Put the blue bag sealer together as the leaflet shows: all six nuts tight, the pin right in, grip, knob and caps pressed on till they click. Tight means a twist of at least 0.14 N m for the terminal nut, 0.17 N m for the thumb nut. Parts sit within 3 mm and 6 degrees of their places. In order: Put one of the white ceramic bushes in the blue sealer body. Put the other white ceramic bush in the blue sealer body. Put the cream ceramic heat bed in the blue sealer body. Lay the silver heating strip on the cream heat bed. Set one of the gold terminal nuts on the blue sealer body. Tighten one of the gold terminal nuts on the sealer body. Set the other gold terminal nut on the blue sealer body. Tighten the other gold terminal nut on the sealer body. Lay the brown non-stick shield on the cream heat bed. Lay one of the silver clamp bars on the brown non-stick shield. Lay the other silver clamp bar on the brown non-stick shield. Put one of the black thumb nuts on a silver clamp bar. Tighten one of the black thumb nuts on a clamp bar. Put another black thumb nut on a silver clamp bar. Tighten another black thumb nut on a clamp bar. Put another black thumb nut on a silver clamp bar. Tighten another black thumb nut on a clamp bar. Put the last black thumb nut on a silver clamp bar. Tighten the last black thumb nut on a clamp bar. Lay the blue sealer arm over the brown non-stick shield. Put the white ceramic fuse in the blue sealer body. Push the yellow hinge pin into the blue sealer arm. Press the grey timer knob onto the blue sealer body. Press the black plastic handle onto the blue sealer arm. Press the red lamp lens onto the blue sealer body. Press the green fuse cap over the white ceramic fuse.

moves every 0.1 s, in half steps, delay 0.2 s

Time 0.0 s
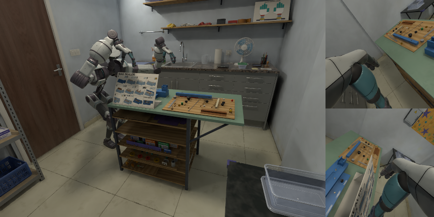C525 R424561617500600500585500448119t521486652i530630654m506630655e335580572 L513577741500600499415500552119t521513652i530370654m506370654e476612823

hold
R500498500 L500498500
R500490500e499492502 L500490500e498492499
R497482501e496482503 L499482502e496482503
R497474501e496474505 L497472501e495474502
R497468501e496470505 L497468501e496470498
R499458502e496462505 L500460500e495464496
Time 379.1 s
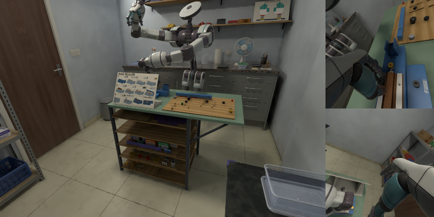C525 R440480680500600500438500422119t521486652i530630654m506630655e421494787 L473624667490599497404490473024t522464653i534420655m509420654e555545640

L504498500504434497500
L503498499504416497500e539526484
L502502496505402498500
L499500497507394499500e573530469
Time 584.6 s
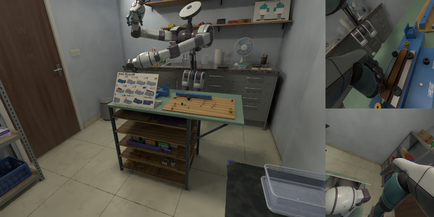C525 R440480680500600500438500422119t521486652i530630654m506630655e421494788 L445624676500600500419500441015t521459653i534424655m509423655e525543670

L503496499502404501500t500501500i500499500m500499500
L504498497501396503500m500498500e600522404
L503502499503392504500t500503500i500497500m500497500
L503500499503394504500e617518412
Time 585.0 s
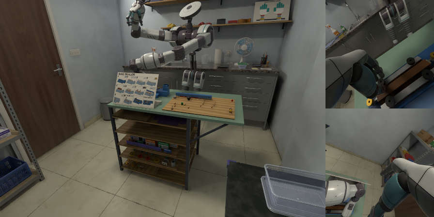C525 R440480680500600500438500422119t521486652i530630654m506630655e421494788 L445623676501600498468499405019t521461653i534422655m509422655e536546657

L504500500503400504500
L502498501502408505500e596494436
L502500501502418505500i499500500
L502500501502428505500e554460458
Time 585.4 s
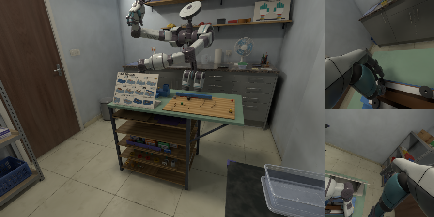C525 R440480680500600500438500422119t521486652i530630654m506630655e421494787 L445623676502600498542498409024t521464653i534419655m509419655e557549640

L502502501503434504500
L500500500501442503500e519436476
L502502501501448503500t500501500
L500498500498450504500e503446488
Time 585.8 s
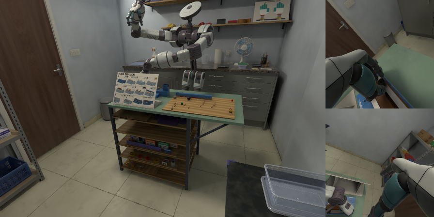C525 R440480680500600500438500422119t521486652i530630654m506630655e421494787 L445623677501600500582499443024t521464653i533419655m509419655e569542631

L502502501499450502500
L500500500499450502500
L501500498499446502500
L500500500499438502500e505534504
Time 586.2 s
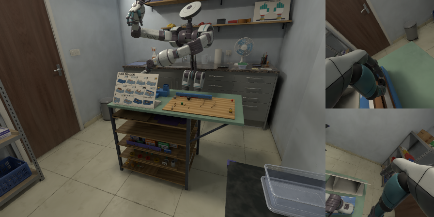C525 R440480680500600500438500422119t521486652i530630654m506630655e421494787 L445623677501600500597499477025t521465653i533419655m509419655e569532629

L500500500497426501500
L499500502497416501500e478548523
L500502504497406501500
L500502504498398499500e440546546
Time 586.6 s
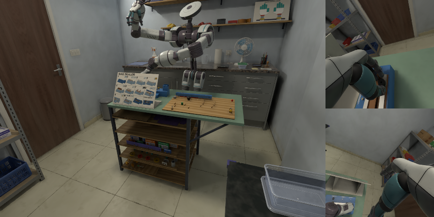C525 R440480680500600500438500422119t521486652i530630654m506630655e421494787 L446623676500600501597499526025t521465653i533419655m509419655e570538629

L500504504496394498500
L498502504495392497500e416544570
L500504504495400496500
L498504504495412496500e430538570
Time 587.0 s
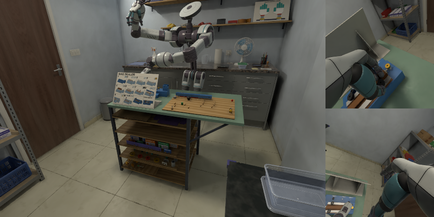C525 R440480680500600500438500422119t521486652i530630654m506630655e421494787 L445624677499600502553499585025t521465653i533419655m509419655e560549638

L499504502497436496500
L499502502497470496500
hold
hold
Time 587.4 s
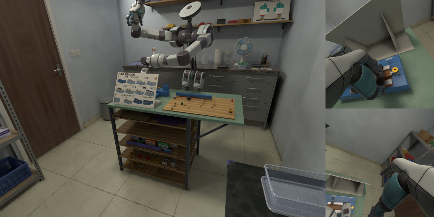C525 R440480680500600500438500422119t521486652i530630654m506630655e421494787 L445624677499600501500499600025t521465653i533419655m509419655e547558651

L503502499498500499500
hold
hold
Lt501496500i500505500m501504500
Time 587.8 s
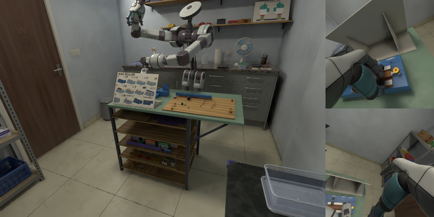C525 R440480680500600500438500422119t521486652i530630654m506630655e421494787 L445624677500600500499500600025t521465653i533419655m509419655e546558652

Lt501495500i500507500m501506500
Lt500495500i500507499m500506499
Lt500501500i500507499m500501499
Lt500495499i500503499m499503499
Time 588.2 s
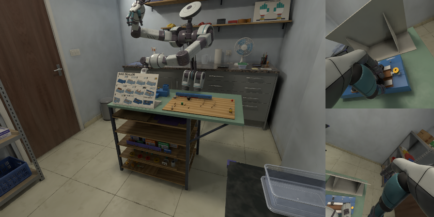C525 R440480680500600500438500422119t521486652i530630654m506630655e421494787 L445624677500600500499500600018t521462653i534424655m509423655e546558652

Lt501489497i499505498m500505498
L501500503t501488497m500506498
Lt501490497
L502500501500508500500
L502500501500524500500
L503500499500546500500e531476464
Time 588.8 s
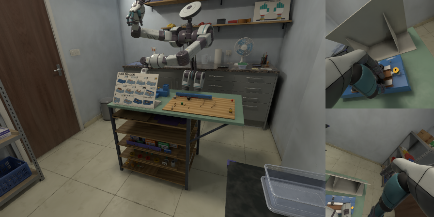C525 R440480680500600500438500422119t521486652i530630654m506630655e421494787 L445624677500600500499500600015t522460653i534425655m509424655e546558652

L503500499500568500500
L504500497502586501500t500489497i499507498m499506497e562458437
L504500497502600501500t500488496m499507497
L502498496502606501500t500487497i498507498e576454435
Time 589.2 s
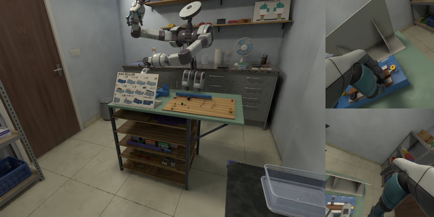C525 R440480680500600500438500422119t521486652i530630654m506630655e421494788 L445624677500600499530501595015t522460653i534425655m509424655e552554646

L503498495503604499500
L501498494503594499500e554454458
L501500494504582502500
L501500494504572502500e524454478
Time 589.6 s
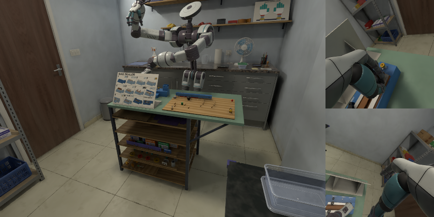C525 R440480680500600500438500422119t521486652i530630654m506630655e421494788 L446624677501600499587500549015t523460653i534425655m509425654e565544633

L499500493504562502500t498487496m500506498
L498500495503556499500
L498500495503552499500
L498500495502550501500e487466500
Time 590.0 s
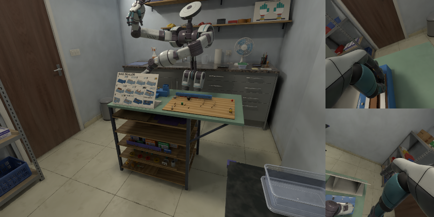C525 R440480680500600500438500422119t521486652i530630654m506630655e421494788 L446624677500600499600500497015t523460653i533425655m509425654e570534629

L498500495502548501500
L498500495503546499500
L497500496503550499500
L499500497500554500500
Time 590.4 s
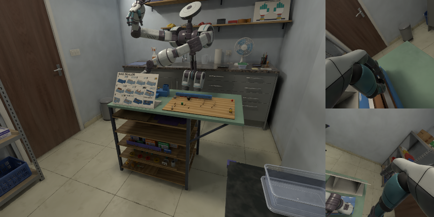C525 R440480680500600500438500422119t521486652i530630654m506630655e421494787 L446624677500600499592500460015t522460653i533425655m509424655e568528629

L499500497500560500500
L497500496501568498500
L497500496501576498500
L496500498501582498500
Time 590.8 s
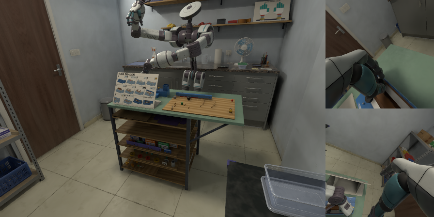C525 R440480680500600500438500422119t521486652i530630654m506630655e421494787 L446624677499600499569500428015t522460653i533425655m509424655e566539631

L496500498501586498500e414510562
L496500498499590497500
L496498500497592496500t498488496
L495498502497592496500e398484586
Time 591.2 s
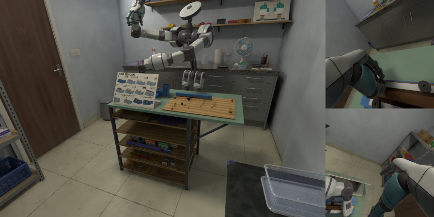C525 R440480680500600500438500422119t521486652i530630654m506630655e421494787 L446624676499600500517501402014t522460653i533425655m509424655e554546641

L495498502497596496500
L495498502497600496500
L496498503497594496500e425480586
L496498503497586496500e448490566
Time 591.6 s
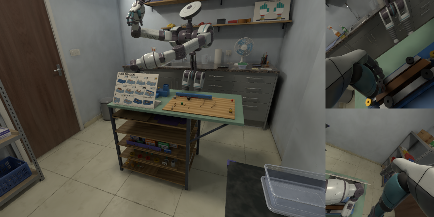C525 R440480680500600500438500422119t521486652i530630654m506630655e421494787 L445624676499600501451500413014t522459653i534425655m509424655e535544658

L496498503496562498500
L498498504496528498500
hold
hold
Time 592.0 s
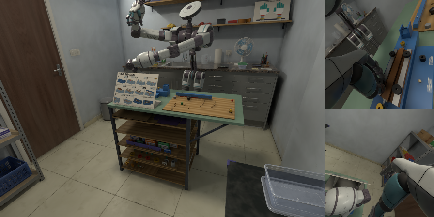C525 R440480680500600500438500422119t521486652i530630654m506630655e421494787 L445624676500600501410500456015t521460653i533425655m509424655e524542670

L497498501500496500500t498489497
L497496501500482500500t499495499i500503499m500503499
L499496502500462500500t500501500i499500500m500501500
L499496502500436500500i500499500m500500499
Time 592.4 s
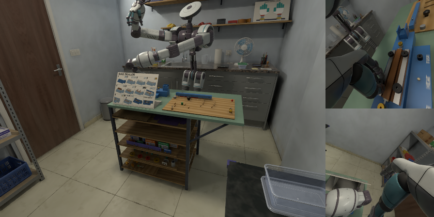C525 R440480680500600500438500422119t521486652i530630654m506630655e421494787 L445624676500600500410500457015t521460653i534425655m509424655e524542671

L500496500500416500500t500501500m500500499e551518442
L501498498502402501500i500500499m500499500
L502498496501392503500t500502500i500499500m500498501e598524405
L504500497501388503500t500503500i499497500m500496501
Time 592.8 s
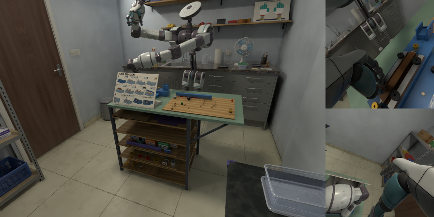C525 R440480680500600500438500422119t521486652i530630654m506630655e421494787 L445624677501600499435499424018t521461653i534423655m509423655e530545664

L504498497503390504500m500497500e617520406
L504502500505396504500t501501500
L502500501505402504500i500499500e602502432
L502498501502412505500
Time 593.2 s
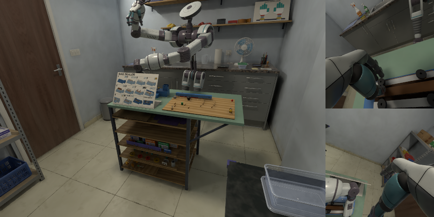C525 R440480680500600500438500422119t521486652i530630654m506630655e421494788 L445623676502600498509498400023t521464653i533420655m509420655e550549645

L502496501502422505500e558444450
L503500504503430504500e529406459
L501500498501440503500e511402474
L501502498501448503500t500501500
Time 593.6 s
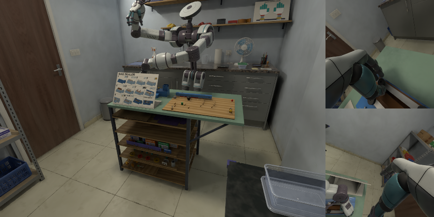C525 R440480680500600500438500422119t521486652i530630654m506630655e421494788 L445623677501600499568498427024t522464653i533419655m509419655e566544633

L501502498501452503500
L503500499499454502500e495454496
L501498498499454502500
L500500500499452502500
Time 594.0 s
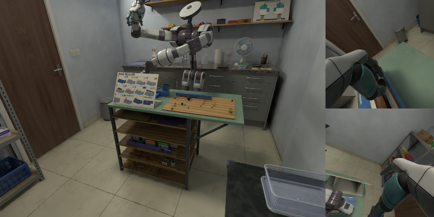C525 R440480680500600500438500422119t521486652i530630654m506630655e421494788 L445624677501600500592499460025t521465653i533419655m509419655e567528629

L500502500500446500500
L500498500499438502500e504540502
L500498500497428501500
L499498502497418501500e477548520
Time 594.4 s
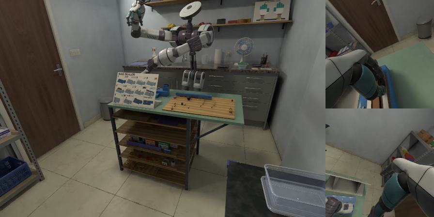C525 R440480680500600500438500422119t521486652i530630654m506630655e421494787 L446624677501600501600499496025t521465653i533419655m509419655e568528629

L498500504497406501500
L500502504496396500500e437546547
L501506507496390498500e421546561
L498502504496390498500
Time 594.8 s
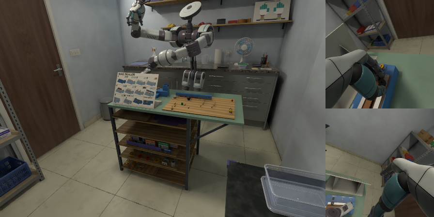C525 R440480680500600500438500422119t521486652i530630654m506630655e421494787 L446623676500600502585500553025t521465653i533419655m509419655e564538632

L498504504497400496500e423544571
L498506504497414496500
L499502502495446496500
L502502501497478496500
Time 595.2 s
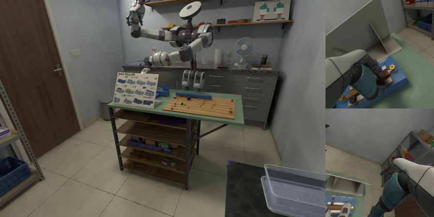C525 R440480680500600500438500422119t521486652i530630654m506630655e421494787 L445624677498600502523499597025t521465653i533419655m509419655e550548645

L502500501
L502502501499500497500
hold
L500500500i500503499m500502499
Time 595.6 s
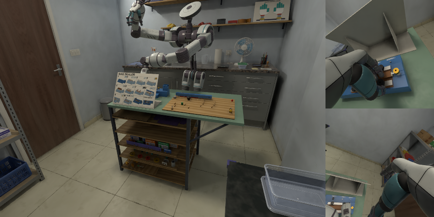C525 R440480680500600500438500422119t521486652i530630654m506630655e421494787 L445624677499600500499500600025t521465653i533419655m509419655e545552651

Lt500496500i500506499m500506499
hold
Lt500496500i500504500m500505500
Lt499500500i500499500m501500500
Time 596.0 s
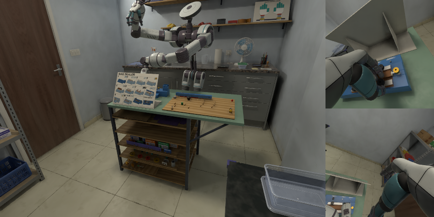C525 R440480680500600500438500422119t521486652i530630654m506630655e421494787 L445624677500600500499500600022t522464653i533422654m509422654e544552651

Lt500495498i500502499m500502498
Lt501489497i499505499m500504498
Lt501487496i499506498m499506497
Li499506498
L502500501500512500500t500490497m500506498
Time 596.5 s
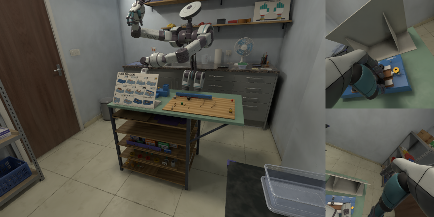C525 R440480680500600500438500422119t521486652i530630654m506630655e421494787 L445624677500600500499500600016t522461652i534424655m509424654e544552651

L502502501500526500500t500493499i499504499m500504499e516484481
L502500501500546500500
L504500502500566500500t500491498i499505499m500505499e543466452
L504502500502582501500t500490497i499506498m500506498
